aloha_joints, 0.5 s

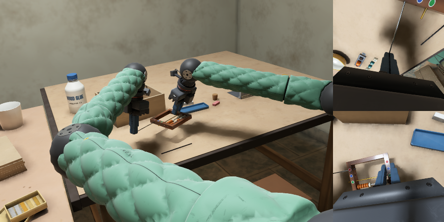R joints 73 19 -66 64 59 -73 17, 1075 -64 77, 40 17 -90, 39 -92 0, 12. L joints 81 19 -79 57 72 -101 -31, 1006 148 77, -7 17 -98, -92 -39 0, 2. Torso joints 590. Camera 18 431 597, 84 -36 -41, -42 -90 -8
[1.410, 0.331, -1.373, 0.997, 1.264, -1.760, -0.536, 0.02, 1.268, 0.335, -1.149, 1.112, 1.034, -1.273, 0.297, 0.11, 0.590]

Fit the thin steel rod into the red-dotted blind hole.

[1.426, 0.192, -1.371, 0.824, 1.239, -1.748, -0.568, 0.00, 1.269, 0.335, -1.148, 1.113, 1.034, -1.275, 0.297, 0.00, 0.590]
